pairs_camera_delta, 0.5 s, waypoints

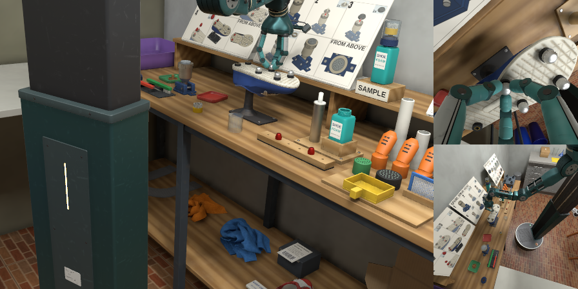R 173 -251 1488, -11 95 28, -44 20 -87, 14, tips 0 -15 152, 13 8 152, -13 8 152. Base. Camera 504, 6 -92 -38

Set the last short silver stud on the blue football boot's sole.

position x=+0 y=+3 z=+0 rotation rx=-0.1 ry=+0.3 rz=+0.0 grip=+2 thumb thumb_x=+0 thumb_y=-2 thumb_z=+0 index index_x=+1 index_y=+0 index_z=+0 middle middle_x=-1 middle_y=+1 middle_z=+0 | base forward=+1 left=+0 turn_left=+0.0
